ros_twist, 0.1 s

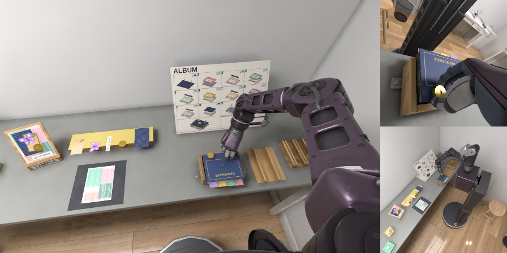R 418 -256 930, 0 0 -100, -72 69 0, 20, tips 13 23 104, 20 55 106, 5 56 105, -8 34 55, -18 33 50. Base. Camera 123 -19 1574, 57 -14 -81, -24 -97 0

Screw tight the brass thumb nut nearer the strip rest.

twist: {linear: {x: 0.001, y: 0.000, z: -0.006}, angular: {x: 0.00, y: 0.00, z: -2.00}}
gripper: {position: 0.005}
thumb: {thumb_x: 0.004, thumb_y: 0.040, thumb_z: -0.012}
index: {index_x: -0.008, index_y: -0.018, index_z: -0.007}
middle: {middle_x: -0.004, middle_y: -0.016, middle_z: -0.005}
ring: {ring_x: 0.000, ring_y: 0.000, ring_z: -0.014}
little: {little_x: -0.001, little_y: 0.000, little_z: -0.016}
cmd_vel: {linear: {x: 0.000, y: 0.000}, angular: {z: 0.00}}
